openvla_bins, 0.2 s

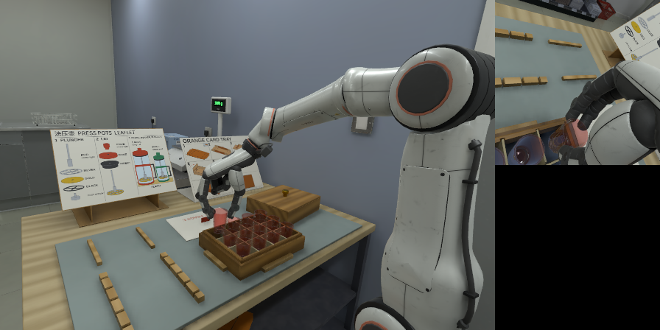R -78 135 739, -6 97 23, -100 -7 6, 35, tips 22 38 176, 34 94 178, 9 94 178, -14 61 80, -31 59 72. Base. Camera 1278, 6 -97 -23

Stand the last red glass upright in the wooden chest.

127 145 131 128 128 128 37 128 128 128 128 128 128 128 128 128 128 128 128 128 128 128 128 128 128
